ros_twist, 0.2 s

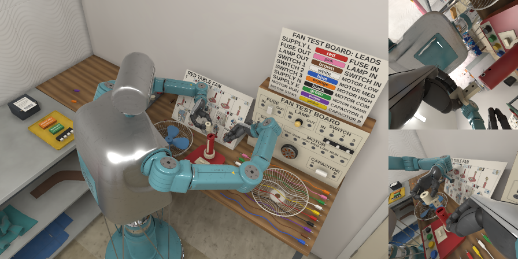R 467 -87 221, -74 25 -63, 49 83 -25, 0, tips 15 41 124, 21 51 126, 4 49 125. L 415 11 255, 1 -100 -5, 100 0 4, 22, tips 15 -28 124, 21 -64 125, 4 -65 126. Base. Camera -235 -810 1281, 41 57 -71, 83 -56 2

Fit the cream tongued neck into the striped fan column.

right_twist: {linear: {x: 0.000, y: 0.000, z: 0.000}, angular: {x: 0.00, y: 0.00, z: 0.00}}
right_gripper: {position: 0.000}
right_thumb: {thumb_x: 0.000, thumb_y: 0.000, thumb_z: 0.000}
right_index: {index_x: 0.000, index_y: 0.000, index_z: 0.000}
right_middle: {middle_x: 0.000, middle_y: 0.000, middle_z: 0.000}
left_twist: {linear: {x: 0.013, y: -0.037, z: -0.007}, angular: {x: 0.00, y: 0.02, z: 0.04}}
left_gripper: {position: 0.007}
left_thumb: {thumb_x: 0.000, thumb_y: 0.000, thumb_z: 0.000}
left_index: {index_x: 0.000, index_y: 0.000, index_z: 0.000}
left_middle: {middle_x: 0.000, middle_y: 0.000, middle_z: 0.000}
cmd_vel: {linear: {x: 0.000, y: 0.000}, angular: {z: 0.00}}
